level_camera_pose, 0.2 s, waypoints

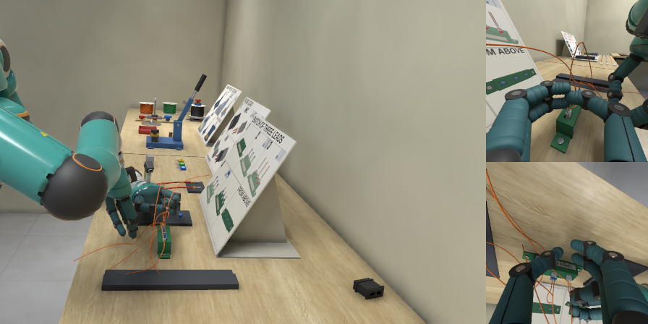R -215 396 991, 24 95 18, -61 1 79, 10, tips 0 -14 146, 12 13 147, -12 13 146. L -144 362 1045, 55 1 -84, -84 2 -55, 0, tips 0 6 128, 12 -3 130, -12 -4 130. Base. Camera 435, 2 22 98, 100 -9 0
R446599498524595518439501579010t500500500i500500500m500500500 L464591511555501416416502445000t500500500i500500500m500500500 B500500500

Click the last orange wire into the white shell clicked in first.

Ri500501500 L464591511555501417417502445000t500497498i500503498m500503498
